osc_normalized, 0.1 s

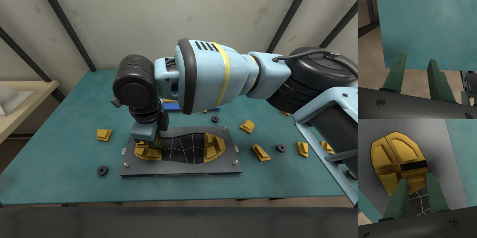R 395 71 55, 0 -1 -100, 99 -16 0, 25. L 317 456 126, -1 0 -100, -17 -99 0, 32. Base. Head 0 52. Camera 211 0 388, 62 0 -78, 0 -100 0

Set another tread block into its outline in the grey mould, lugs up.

[0.000, 0.000, -0.015, 0.000, 0.000, 0.000, 0.76, 0.000, 0.000, 0.000, 0.000, 0.000, 0.000, 0.43, 0.000, 0.000, 0.000, 0.000, 0.000]
